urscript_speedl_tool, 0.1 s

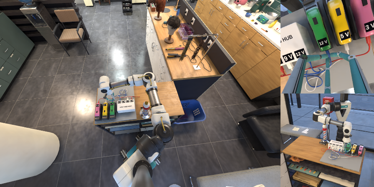R -292 966 466, 2 99 -10, -73 9 68, 4, tips 0 -3 196, 11 11 199, -5 5 199. Base. Head -42 60. Camera 1025, 0 87 49, 100 0 0

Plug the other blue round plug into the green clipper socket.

speedl(in_tool([0.001, -0.006, 0.001, 0.00, 0.00, 0.00]), a=5)
rq_move(244)
set_thumb([0.000, 0.000, 0.000])
set_index([0.000, 0.000, 0.000])
set_middle([0.000, 0.000, 0.000])
set_base([0.000, 0.000, 0.00])
set_head([0.00, 0.00])
